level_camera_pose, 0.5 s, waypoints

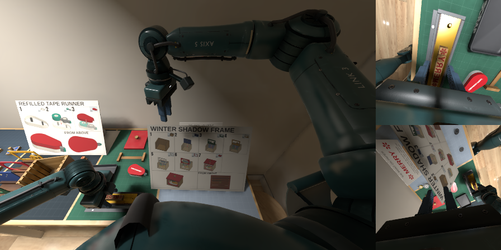R -74 267 336, 0 100 0, -30 0 -96, 26. L -306 553 168, 0 100 0, 1 0 100, 44. Base. Head -17 43. Camera 608, 0 68 73, 100 0 0
R481567334500600500470500404026 L423638292500600500501500600044 B500500500 E500500

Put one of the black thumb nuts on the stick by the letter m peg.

R481567334499600500470500404026 L435627291500600500512500599044
